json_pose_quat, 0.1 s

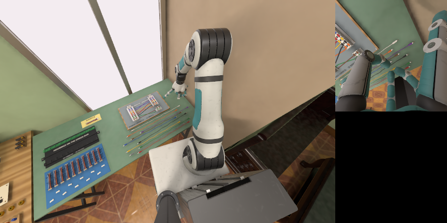R 561 -96 176, -1 0 -100, -97 -26 1, 16, tips 0 -16 133, 112 -36 130, 10 13 133, -10 13 133, -112 -36 130. Base. Camera 8 166 912, 50 -15 -85, -29 -96 0
{"arm": {"position": [0.561, -0.096, 0.176], "rotation": [0.001, 0.793, -0.609, -0.004], "gripper": 0.016, "thumb": [0.000, -0.016, 0.133], "index": [0.112, -0.036, 0.130], "middle": [0.010, 0.013, 0.133], "ring": [-0.010, 0.013, 0.133], "little": [-0.112, -0.036, 0.130]}, "base": [0.000, 0.000, 0.000]}

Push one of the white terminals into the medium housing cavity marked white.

{"arm": {"position": [0.562, -0.096, 0.154], "rotation": [0.001, 0.793, -0.609, -0.003], "thumb": [0.000, -0.016, 0.132], "index": [0.113, -0.037, 0.129], "middle": [0.010, 0.012, 0.133], "little": [-0.113, -0.037, 0.129]}}
